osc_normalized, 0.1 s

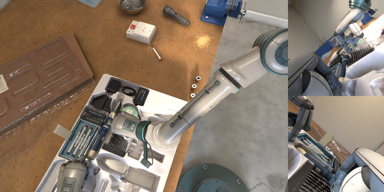R 638 68 78, 41 7 -91, 89 18 42, 0, tips 21 45 80, 18 46 118, 6 37 88, -8 32 78, -20 32 71. L 645 207 77, 21 -40 -89, -39 80 -45, 0, tips 22 -45 80, 18 -50 119, 6 -36 86, -9 -32 78, -20 -32 71. Camera 440 162 738, 25 -36 -90, -84 -54 -2

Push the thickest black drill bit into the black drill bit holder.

[-0.001, 0.007, -0.020, 0.000, 0.000, 0.000, 1.00, 0.000, 0.000, 0.000, 0.000, 0.000, 0.000, 0.000, 0.000, 0.000, 0.000, 0.000, 0.000, 0.000, 0.000, 0.000, 0.000, 0.000, 0.000, 0.000, 0.000, 0.000, 1.00, 0.000, 0.000, 0.000, 0.000, 0.000, 0.000, 0.000, 0.000, 0.000, 0.000, 0.000, 0.000, 0.000, 0.000, 0.000]
